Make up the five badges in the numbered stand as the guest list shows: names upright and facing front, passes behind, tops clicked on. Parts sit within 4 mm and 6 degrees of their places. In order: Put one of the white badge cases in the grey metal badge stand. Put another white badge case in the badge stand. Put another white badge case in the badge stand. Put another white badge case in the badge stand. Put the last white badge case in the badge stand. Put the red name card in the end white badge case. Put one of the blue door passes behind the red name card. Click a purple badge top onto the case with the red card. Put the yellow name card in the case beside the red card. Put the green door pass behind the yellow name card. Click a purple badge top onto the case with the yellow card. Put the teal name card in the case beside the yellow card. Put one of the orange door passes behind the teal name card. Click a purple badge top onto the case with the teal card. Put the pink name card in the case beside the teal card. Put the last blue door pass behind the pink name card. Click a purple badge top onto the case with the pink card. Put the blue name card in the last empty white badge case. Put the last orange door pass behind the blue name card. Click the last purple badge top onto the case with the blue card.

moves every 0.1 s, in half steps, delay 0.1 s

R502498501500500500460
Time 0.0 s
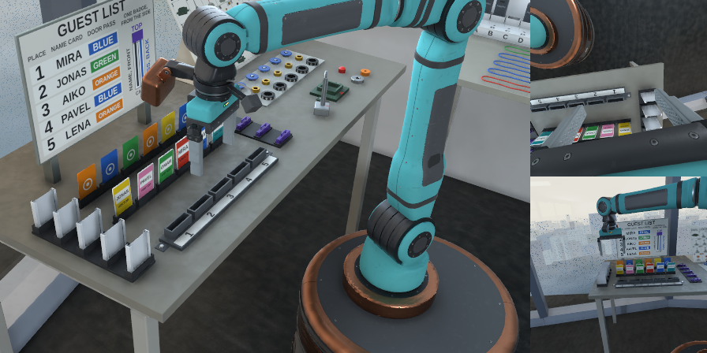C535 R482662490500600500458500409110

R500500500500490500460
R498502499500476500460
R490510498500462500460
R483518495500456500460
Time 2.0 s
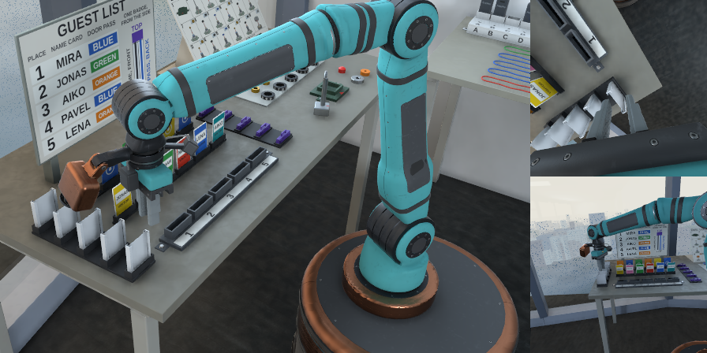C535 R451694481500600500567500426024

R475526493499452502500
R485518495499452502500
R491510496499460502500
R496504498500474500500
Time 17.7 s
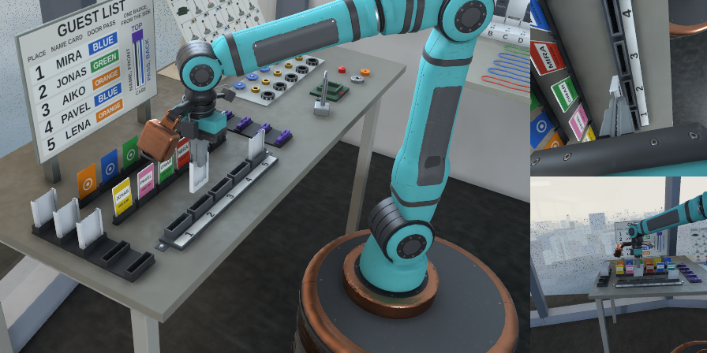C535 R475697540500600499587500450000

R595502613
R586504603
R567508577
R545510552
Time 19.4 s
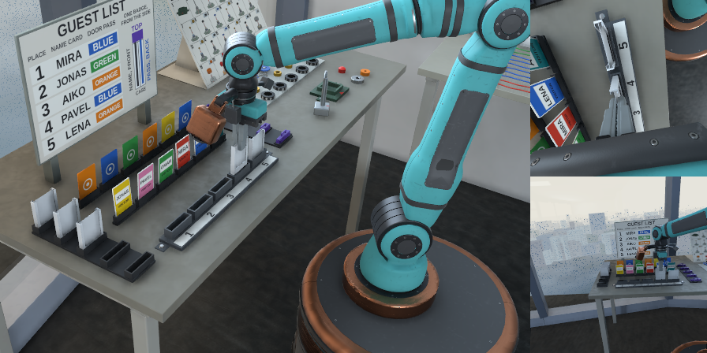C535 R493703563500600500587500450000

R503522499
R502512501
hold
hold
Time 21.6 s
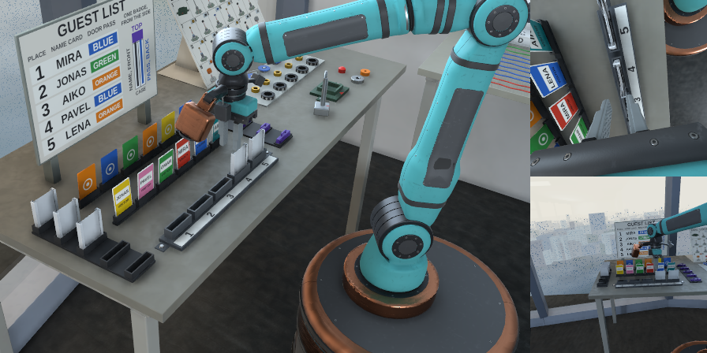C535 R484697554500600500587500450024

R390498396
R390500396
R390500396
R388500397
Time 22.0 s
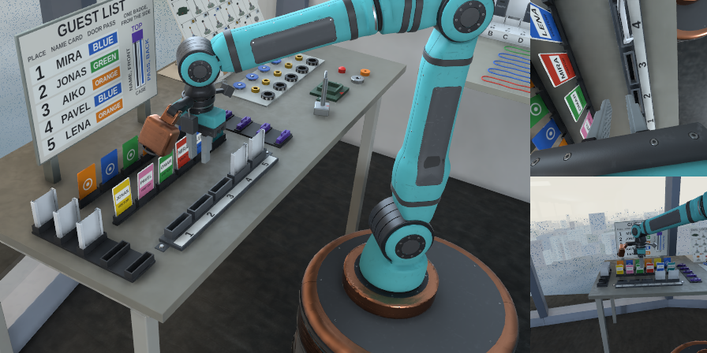C535 R467697538501600500587500450024

R388500397
R388500397
R390500398
R390500398
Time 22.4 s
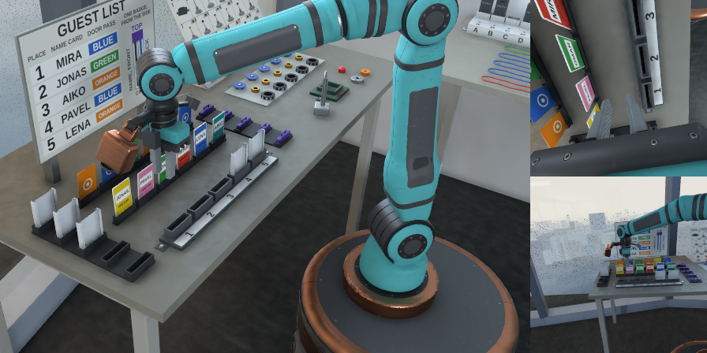C535 R449698522501600500587500450024

R390500398
R391500400
R395502404
R407504414
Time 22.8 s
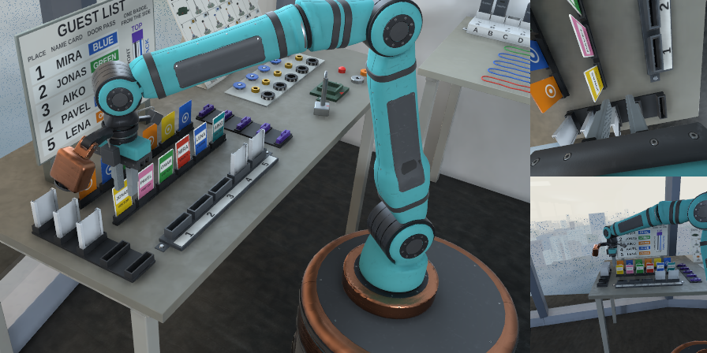C535 R432698506501600500587499450024

R429508432
R455510454
R475508476
hold
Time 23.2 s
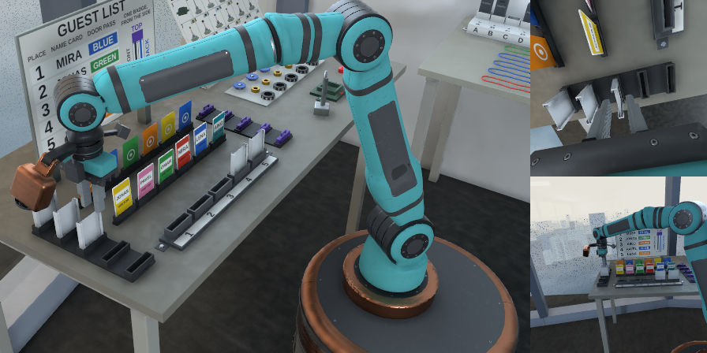C535 R421700496501600500587500450024

hold
hold
hold
R504504502
R504512502
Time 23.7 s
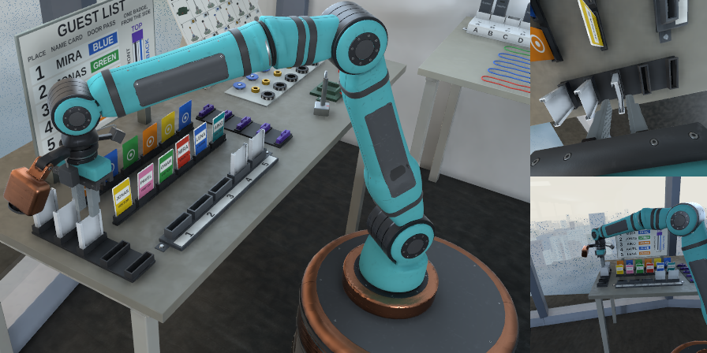C535 R420700495500600500587500450024

R504526502
R502536501
R502534501
R502528501
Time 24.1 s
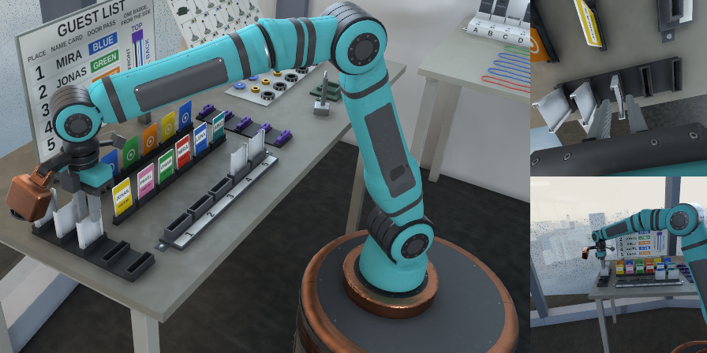C535 R420705495500600500587500450024

hold
hold
hold
R502498501499500502476
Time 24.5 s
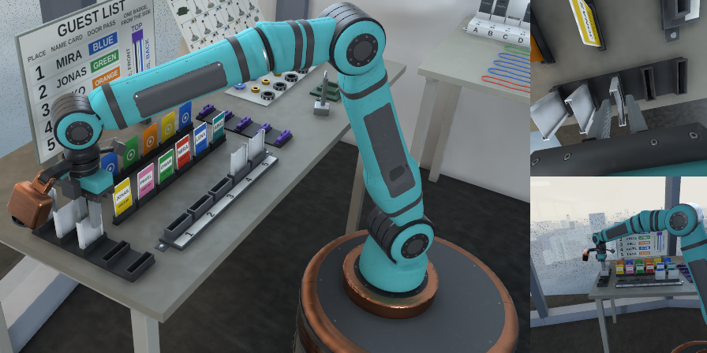C535 R420708495500600500587500450024

hold
hold
hold
hold
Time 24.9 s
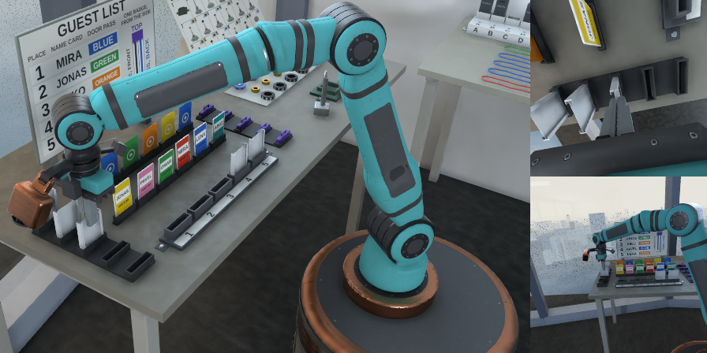C535 R420708495500600500587500450000

hold
R502474501
R504452502
R508432506
R519430512
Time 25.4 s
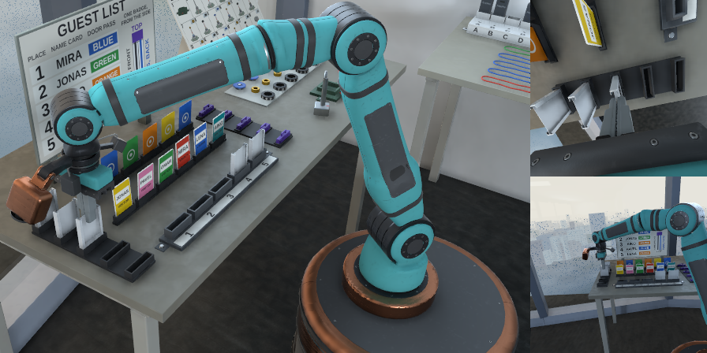C535 R420703495500600500587500450000

R543444532
R571462553
R594480574
R611490585
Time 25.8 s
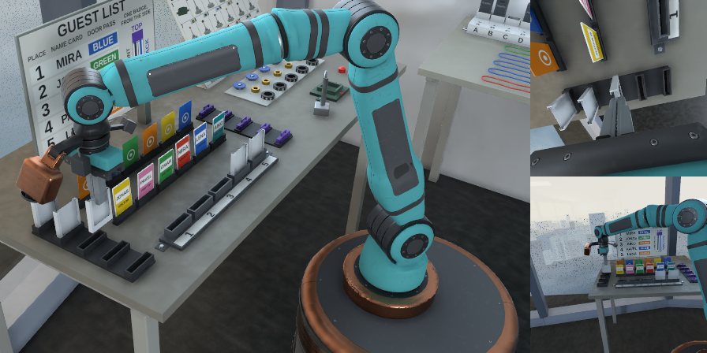C535 R428696501500600500587500450000

R618496590
R620500591
R620500591
R620500591
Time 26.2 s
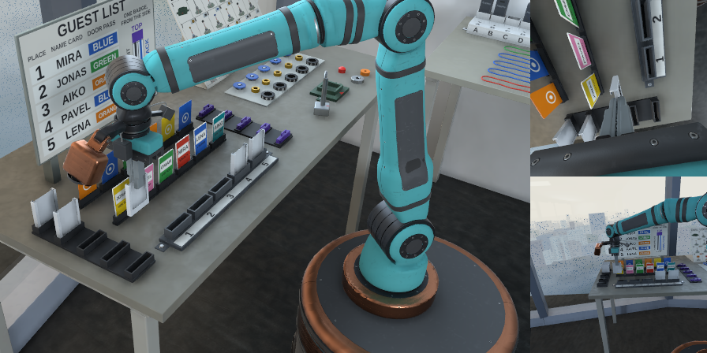C535 R446696516499600499587500450000

R620500591
R621500592
R621500592
R620500591
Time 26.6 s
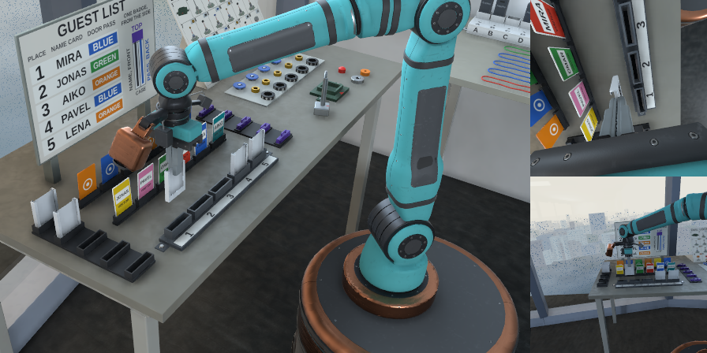C535 R464696530499600499587500450000

R613502586
R602504577
R577510558
R553512538
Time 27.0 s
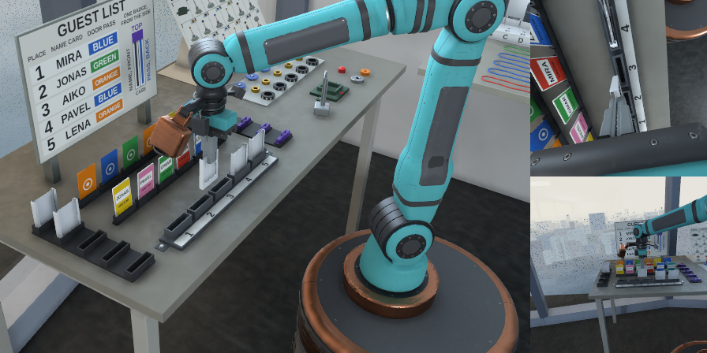C535 R480697542499600499587500450000

R528510521
hold
hold
hold
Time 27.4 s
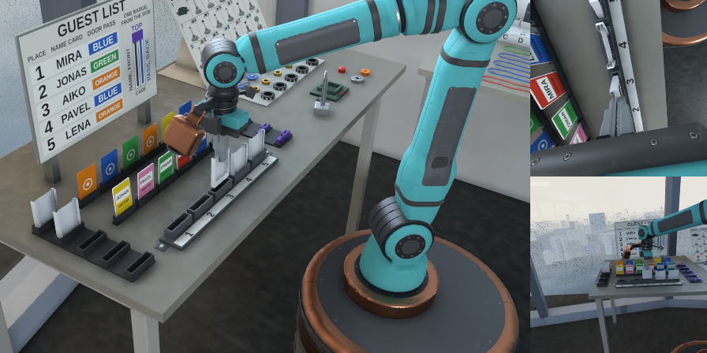C535 R483699545500600500587500450000

hold
R503504499
R503510499
R502516501
R502520501
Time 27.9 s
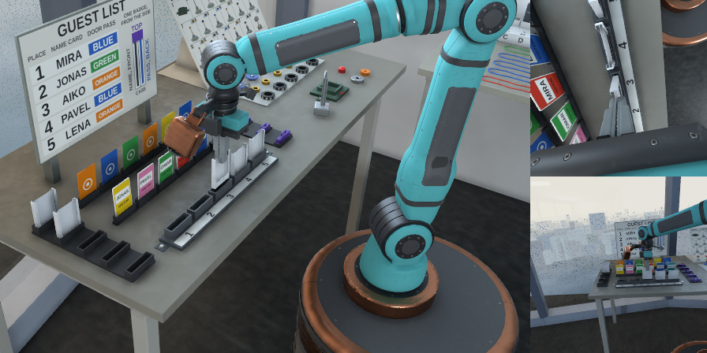C535 R483700545500600500587500450000

R502526501
R502530501
R502528501
R502522501
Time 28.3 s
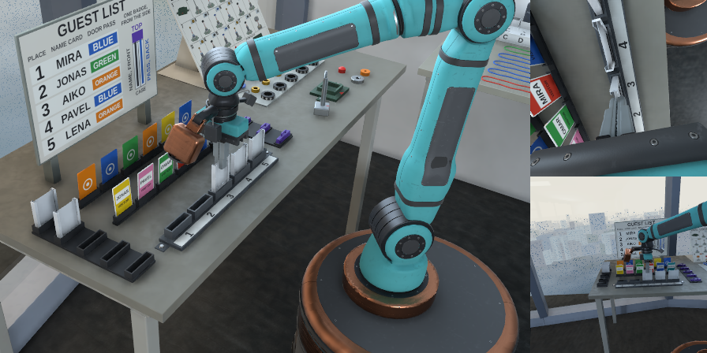C535 R483705545500600500587500450000

hold
R503506499
hold
hold
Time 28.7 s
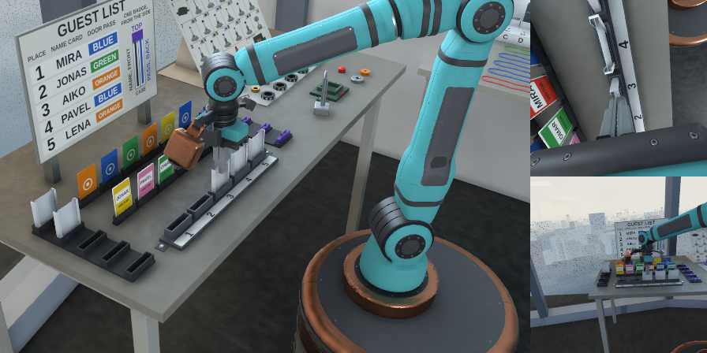C535 R483707545500600500587500450000

R502498501
hold
R502498501500500500524
hold
hold
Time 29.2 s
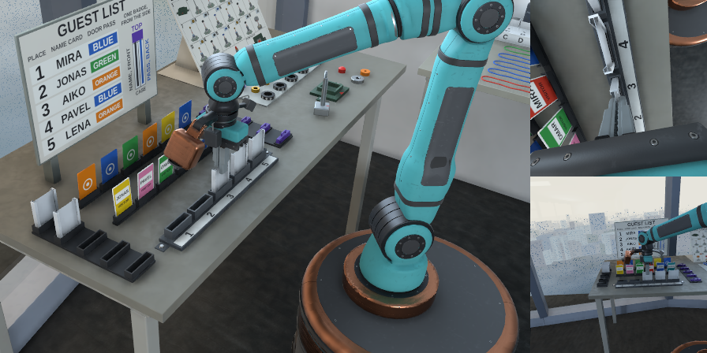C535 R483707545500600500587500450023

hold
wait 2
R502474501
R500452500
R484440491
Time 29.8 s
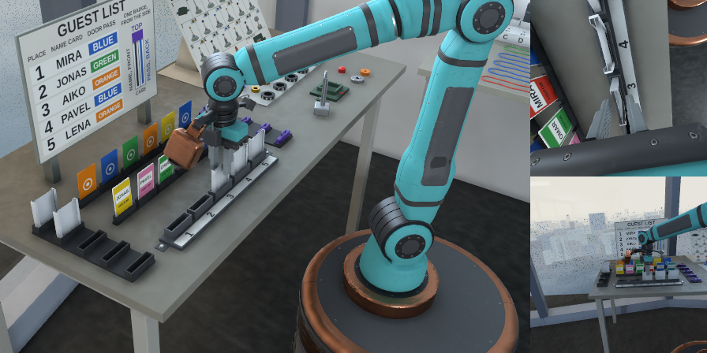C535 R483704545500600500587500450024

R463444480
R430462461
R401480446
R382492436
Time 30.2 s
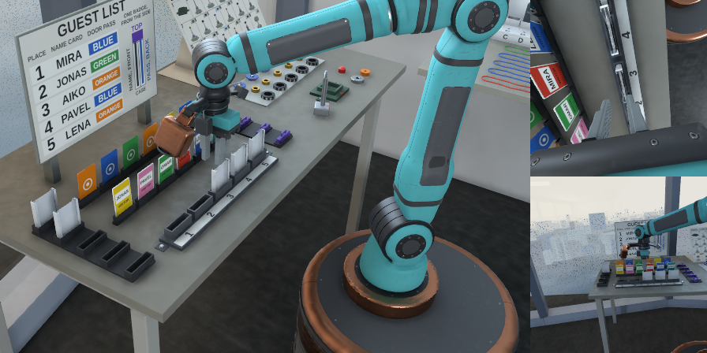C535 R474697540500600500587500450024

R372498429
R370500428
R368500427
R368500427
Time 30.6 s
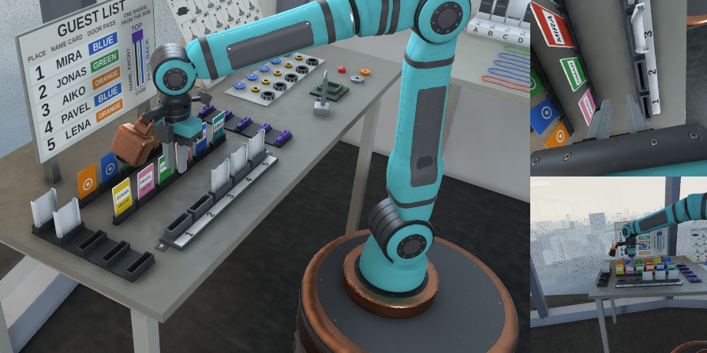C535 R454697529500600500587500450024

R368500427
R370500428
R370500428
R369500430
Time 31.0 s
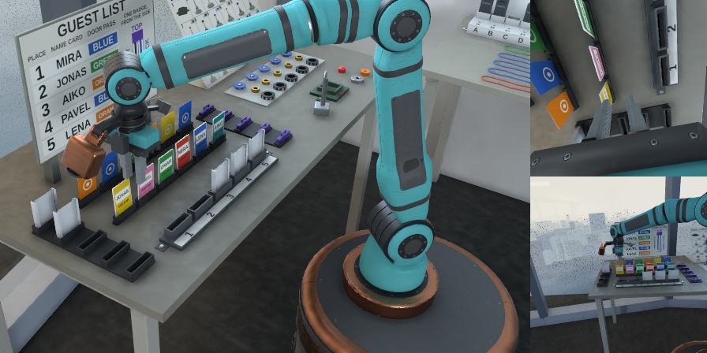C535 R434698518500600500587500450024

R369502430
R376504433
R389506439
R418508453
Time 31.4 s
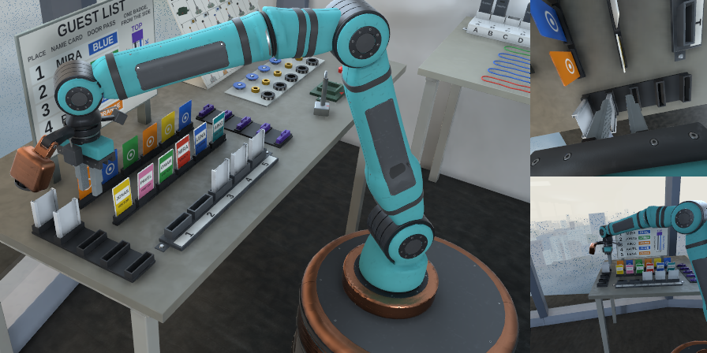C535 R414699507500600500587500450024

R444508469
R472506484
R488502493
hold
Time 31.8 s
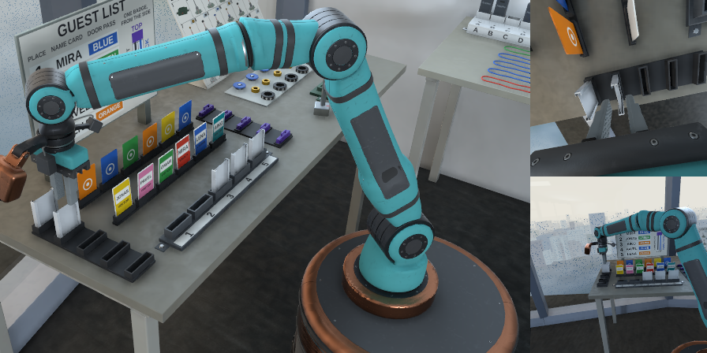C535 R407700503500600500587500450024

hold
hold
R502504501
R502512501
R502526501
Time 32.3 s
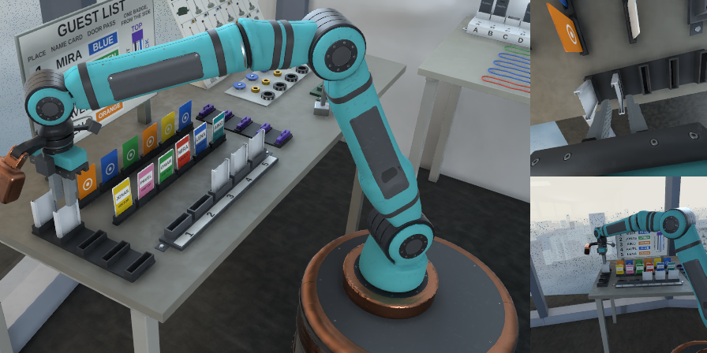C535 R406701502500600500587500450024

R504536502
R504536502
R502528501
R502516501
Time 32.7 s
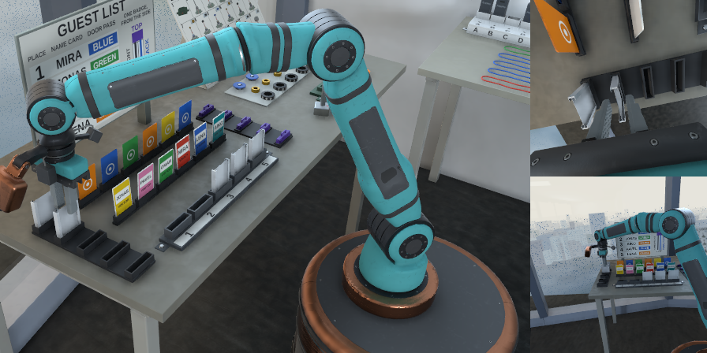C535 R407706503500600500587500450024

hold
hold
R502498501500500500476
hold
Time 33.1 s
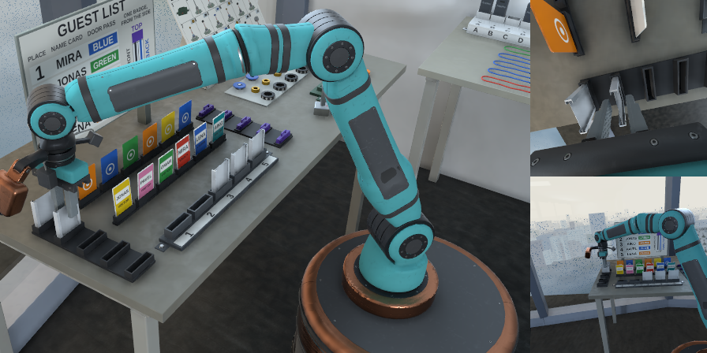C535 R406708503500600500587500450018

R502496501
hold
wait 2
R504474502
R504450502
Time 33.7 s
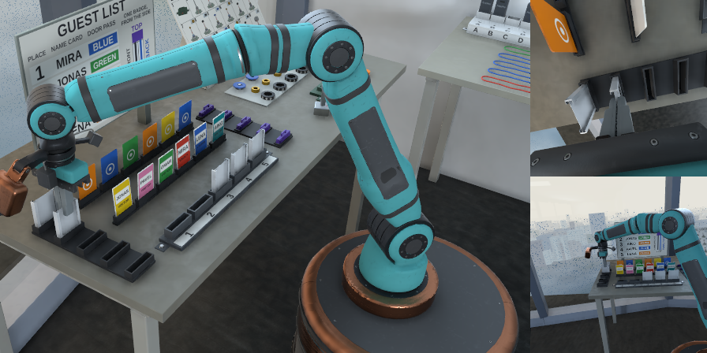C535 R406708503500600500587500450000

R513422506
R526406509
R555396519
R585396530
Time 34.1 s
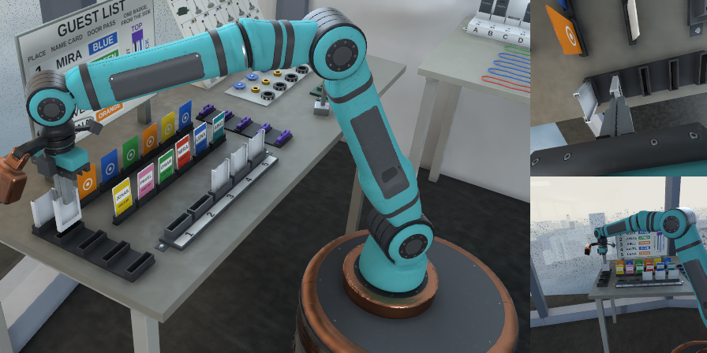C535 R408697503500600500587500450000

R610414539
R627438544
R636474548
R642504551
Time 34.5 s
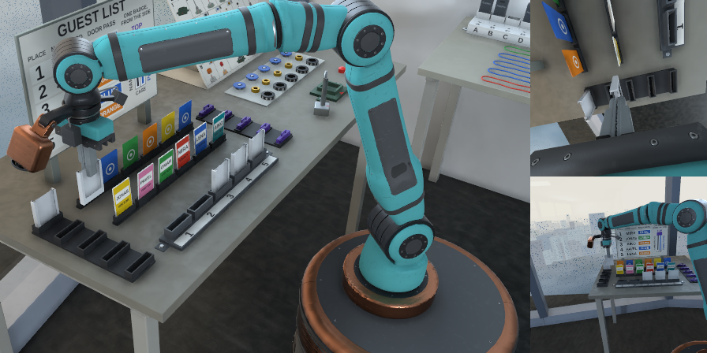C535 R424685509500600500587500450000

R645526552
R645536552
R645540552
R645542552
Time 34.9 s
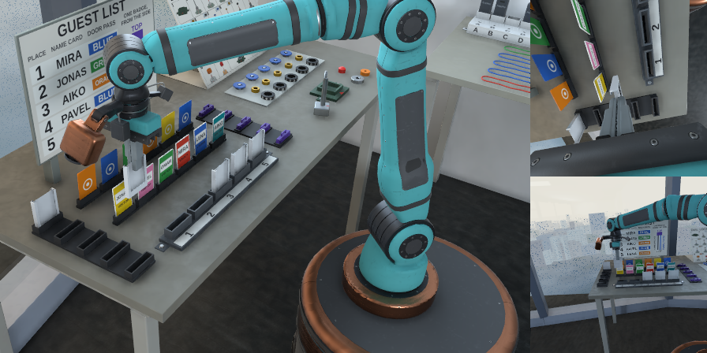C535 R446688517500600500587500450000

R640542550
R627542544
R599538534
R567532522
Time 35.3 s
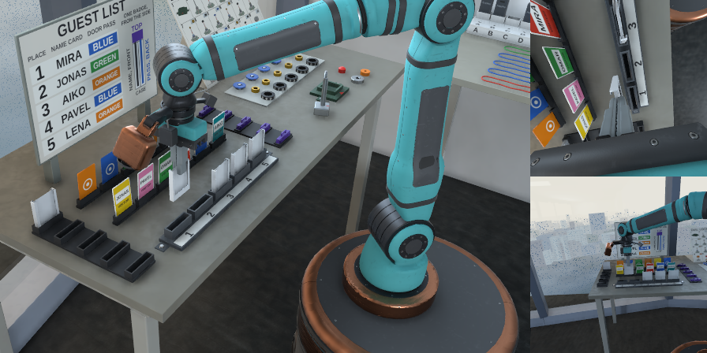C535 R467695525500600500587500450000

R537520514
hold
hold
hold
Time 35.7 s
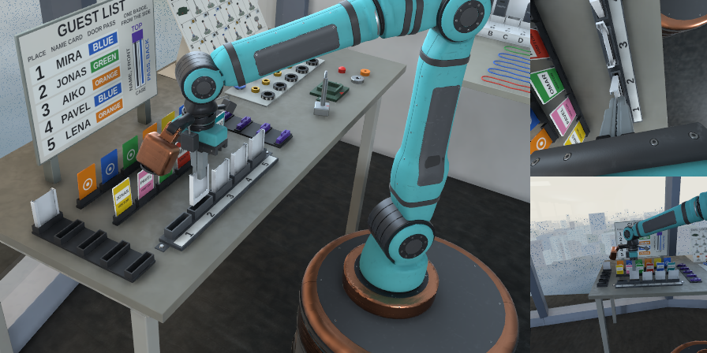C535 R473699527500600500587500450000

hold
R502504501
R502510501
R502516501
R502520501
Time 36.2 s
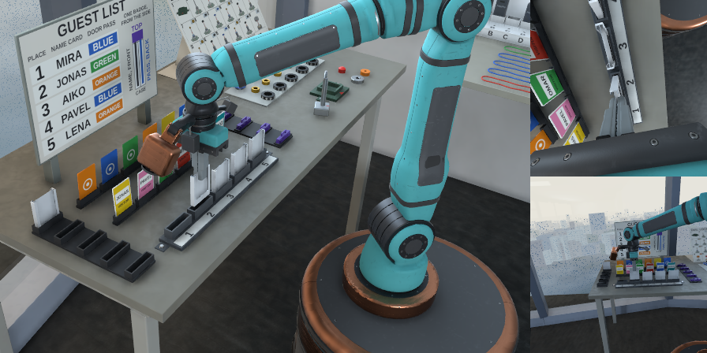C535 R473700527500600500587500450000

R502524501
R502528501
R502528501
R502522501
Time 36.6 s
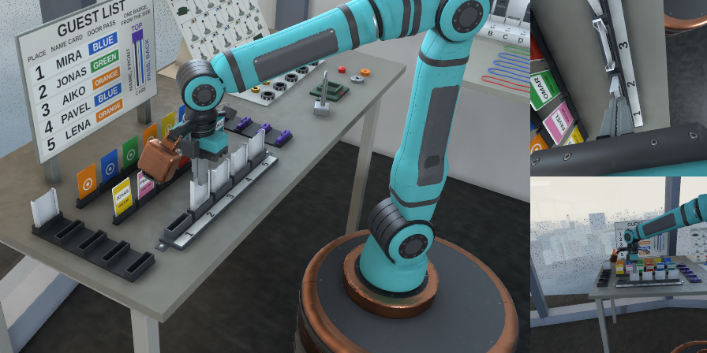C535 R473704527500600500587500450000

R502514501
hold
hold
hold
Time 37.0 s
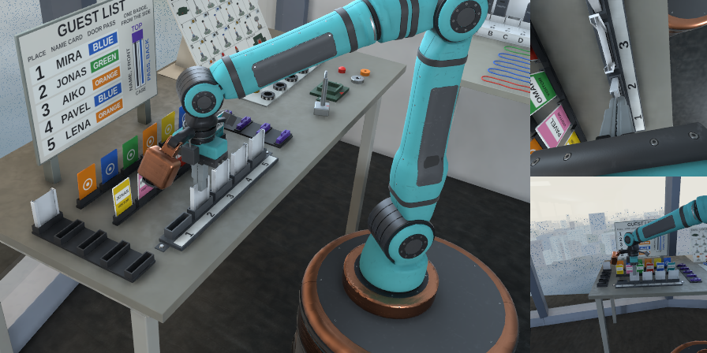C535 R473707527500600500587500450000

hold
R502496501500500500524
hold
hold
hold
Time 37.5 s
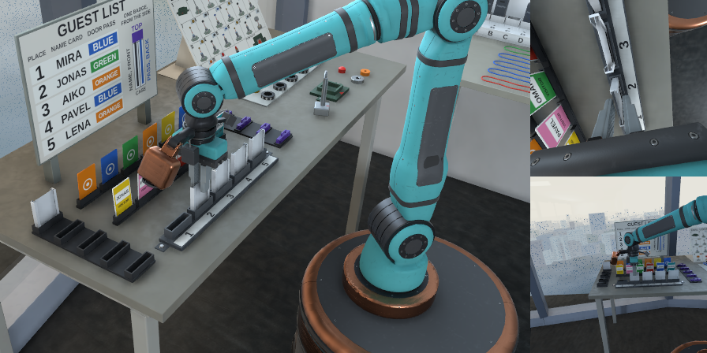C535 R473707527500600500587500450024

hold
hold
R504474500
R500454500
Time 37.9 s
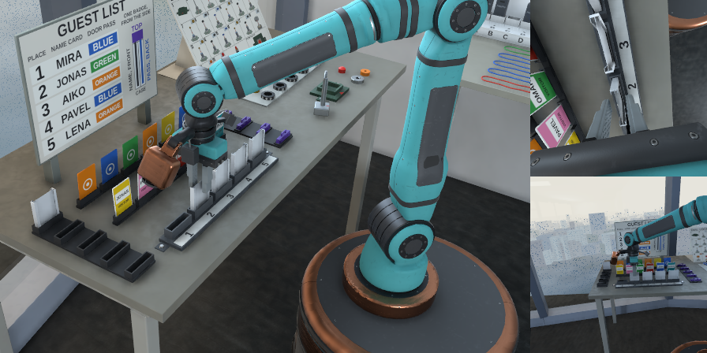C535 R473707527500600500587500450024

R486442496
R464446493
R429464487
R398478480
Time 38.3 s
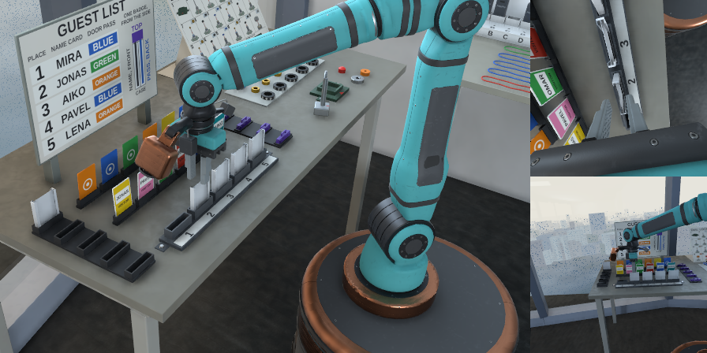C535 R470699527500600500587500450024

R375490476
R366496472
R363500473
R363500473
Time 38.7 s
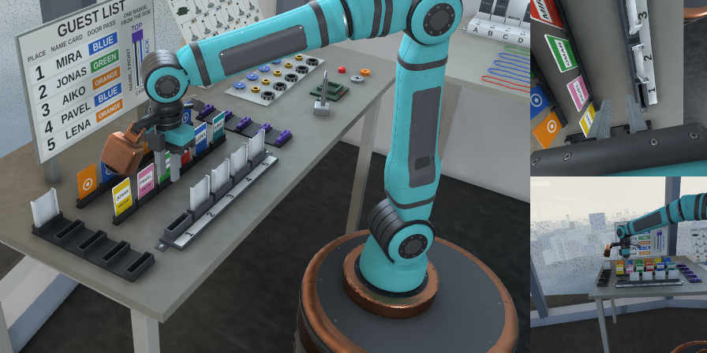C535 R451697523501600500587499450024

R361500474
R361500473
R361500473
R361500473
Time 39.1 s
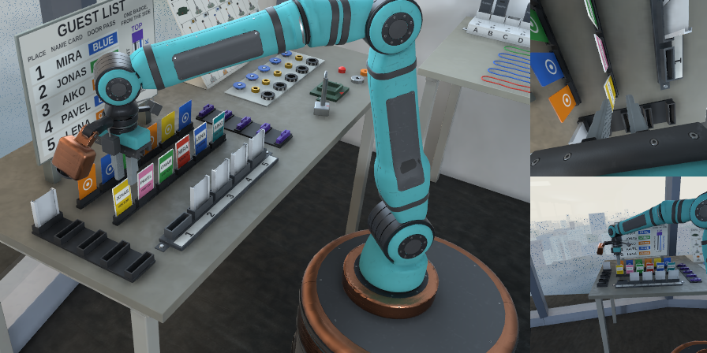C535 R429698518501600500587499450024

R361502474
R365502474
R373504476
R388504477
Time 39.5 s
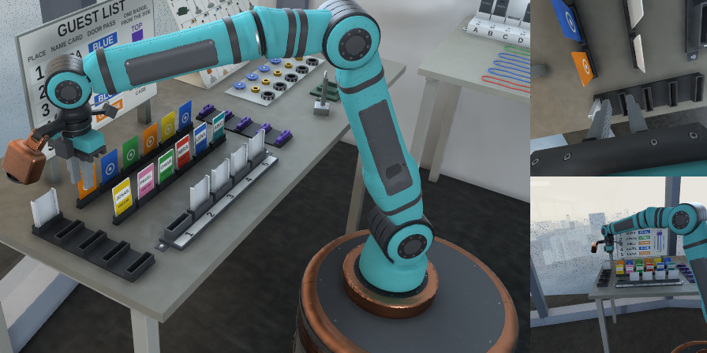C535 R407698513501600500587499450024

R416506483
R446508490
R472506494
hold
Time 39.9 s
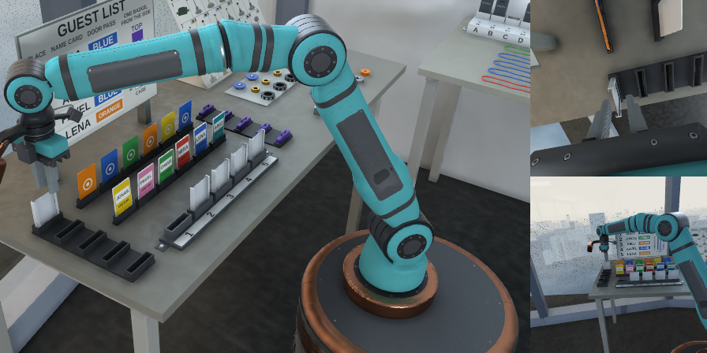C535 R394700511501600500587499450024

hold
hold
hold
hold
R502504501
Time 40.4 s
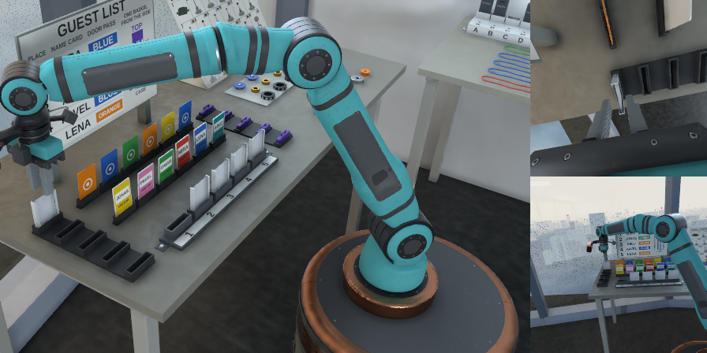C535 R393700510500600500587500450024

R502512501
R502526501
R504536502
R504534502
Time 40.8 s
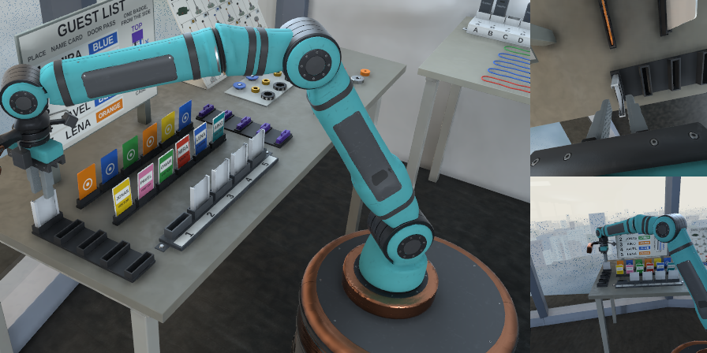C535 R393704510500600500587500450024

R504528502
hold
R502506501
hold
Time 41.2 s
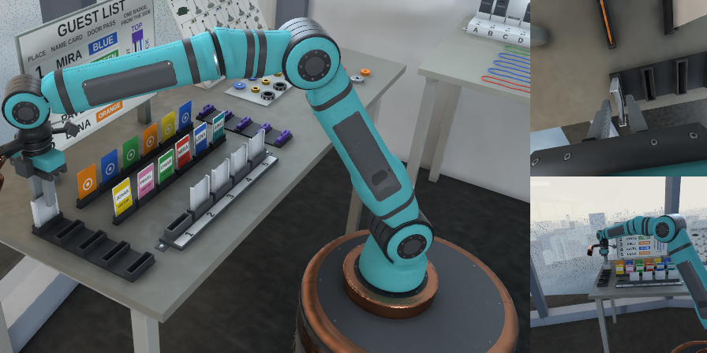C535 R393708510500600500587500450024

R502498501500500500476
hold
hold
hold
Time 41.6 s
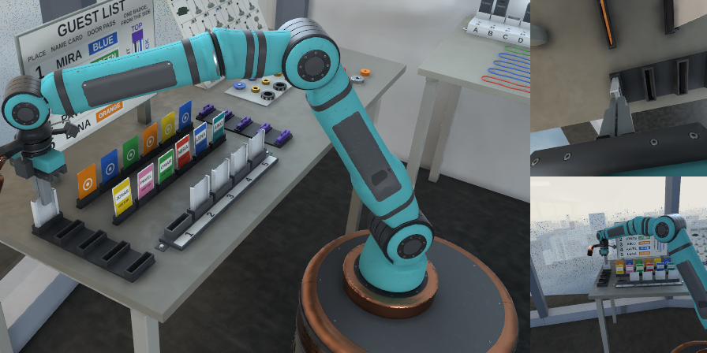C535 R393708510500600500587500450000

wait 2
R502474501
R504450500
R511426500
R529414499
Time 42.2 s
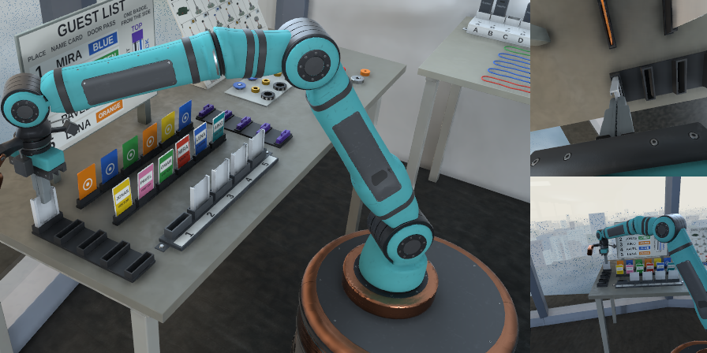C535 R393704510500600500587500450000

R561414500
R595418498
R623424499
R638432499
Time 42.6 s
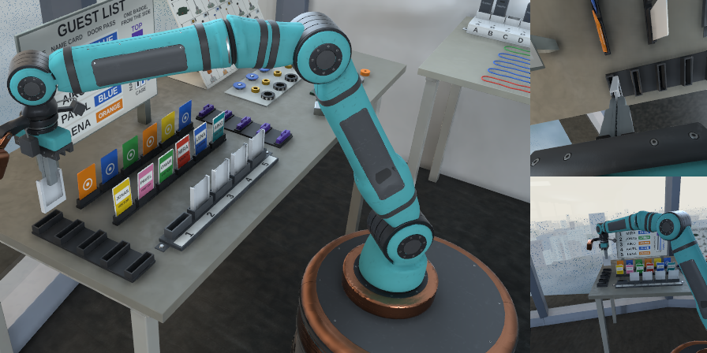C535 R402692510500600500587500450000

R647448498
R651468498
R652498496
R649522497
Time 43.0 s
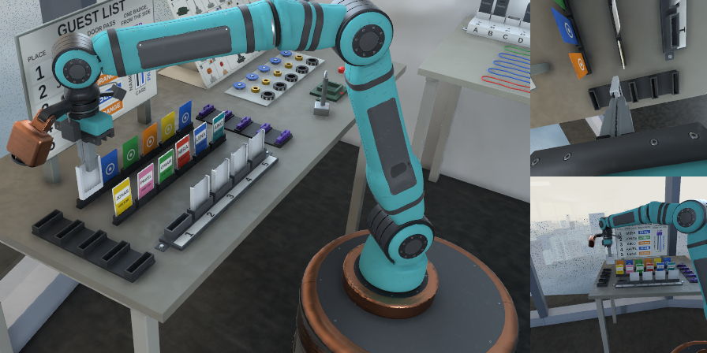C535 R424684510500600500587500450000

R649542497
R647550498
R640552500
R627552498
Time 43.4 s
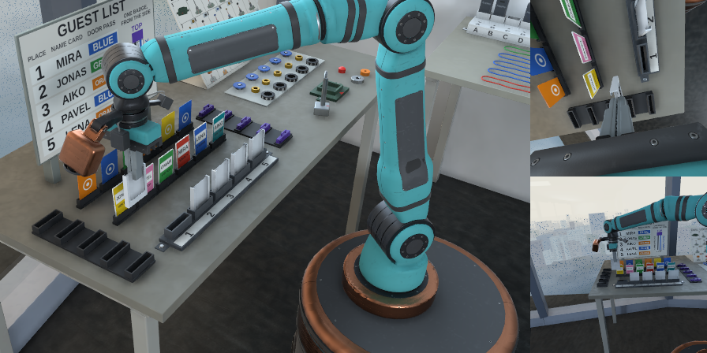C535 R447691510500600500587500450000

R598546499
R568536499
R537522501
hold
